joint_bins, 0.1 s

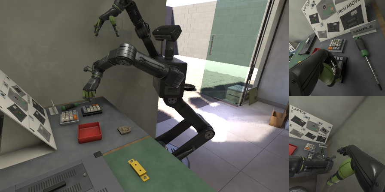R joints 148 -15 -95 35 -69 100 -128, 426 113 449, 0 0 -100, 100 0 0, 96, tips 15 -12 123, 21 106 124, 4 106 125, -13 107 122, -28 104 102. L joints 118 17 -125 89 88 -88 127, 542 157 63, 0 0 -100, -47 -88 0, 5, tips 18 -32 106, 18 -59 108, 7 -43 72, -10 -40 64, -21 -39 58. Torso joints 310. Base. Camera 331 1082 456, -13 -92 -37, -99 12 4

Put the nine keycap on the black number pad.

128 128 128 128 128 128 128 255 128 128 128 128 128 128 128 128 128 128 128 128 128 128 128 125 125 128 119 134 120 134 9 128 128 128 128 128 128 128 128 128 128 128 128 128 128 128 128 128 128 128
